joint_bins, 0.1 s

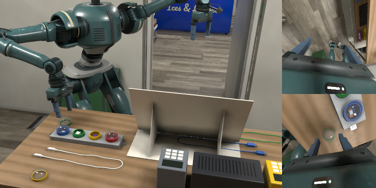R joints 74 99 -91 128 -101 67 12, 311 -402 841, 14 4 -99, 33 -94 1, 62. L joints 126 45 -113 81 -66 98 -147, 500 290 1095, 0 0 -100, 0 -100 0, 110. Torso joints 347. Base. Camera 1387 -964 1492, -65 62 -43, 69 73 1

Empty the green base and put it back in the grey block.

131 115 136 114 136 141 125 57 128 127 128 127 128 128 128 255 128 128 128 128
